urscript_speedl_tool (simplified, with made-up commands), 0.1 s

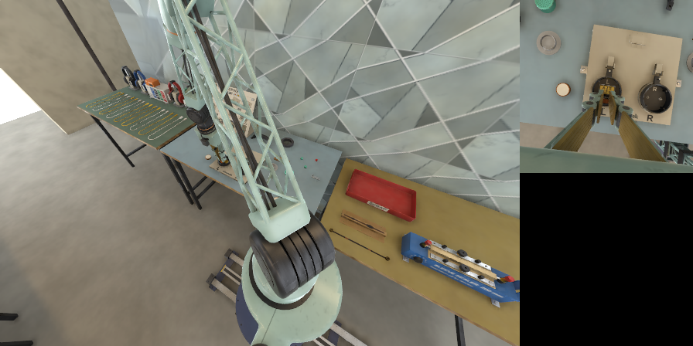R -230 723 759, 10 98 16, 86 0 -52, 13. Base. Camera 792, 0 75 66, 100 0 0

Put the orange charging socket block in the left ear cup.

speedl(in_tool([-0.008, 0.000, 0.040, 0.00, 0.00, 0.00]), a=5)
rq_move(241)
set_base([0.000, 0.000, 0.00])
